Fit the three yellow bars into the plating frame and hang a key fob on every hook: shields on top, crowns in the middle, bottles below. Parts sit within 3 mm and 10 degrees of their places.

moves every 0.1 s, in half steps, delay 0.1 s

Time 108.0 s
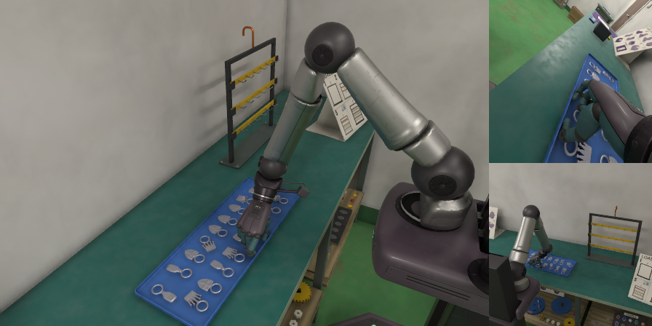C533 R506677418500600500451500413027t518518606i516576608m506544574r490540566l479539560e542543425

R505470516525492507500t499508499i501491498m500500497r500500497l501500497
R512472530541484512500t499500500i500499500m500500501r500501500l501500500
R520474543553478516500t500498500r500500502l500500501
R524472564562470518500i499504501m500500502r500500502
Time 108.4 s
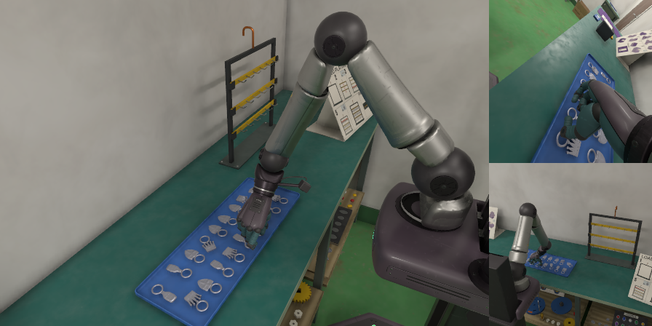C533 R506671421497599511454508411018t516523606i517569606m506544572r490540564l479539558e546537421

R525474582568464517500
R523474604563456513500
R521474623555450510500
R516478639537444501500e509500525
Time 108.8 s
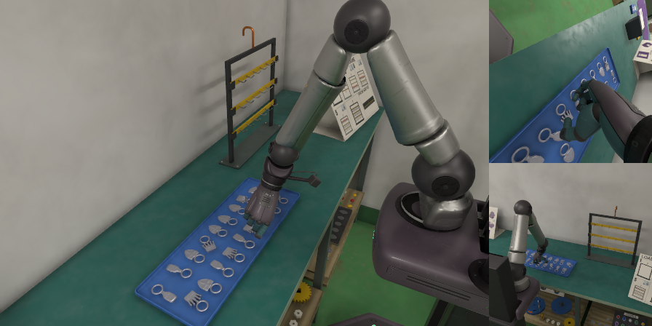C533 R509667435482588543469536412023t517520606i517573607m506544574r490540566l478539560e553530416

R510482647520442490500e486518535
R504490645497444478500
R500494637482450468500
R496500623469456461500
